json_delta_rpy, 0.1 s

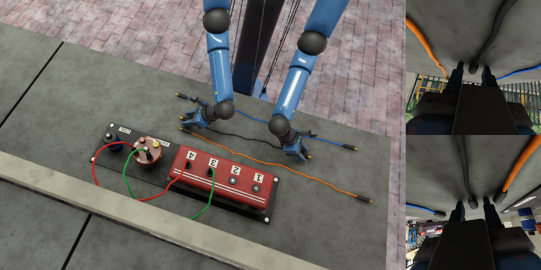R 493 -175 20, -1 -67 -74, 100 -2 0, 40. L 500 324 19, 1 67 -74, -100 1 0, 40. Base. Camera 979 15 1007, -40 -10 -91, -30 95 3

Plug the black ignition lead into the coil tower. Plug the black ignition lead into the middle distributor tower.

{"right": {"grip": 0.00}, "left": {"grip": 0.00}}
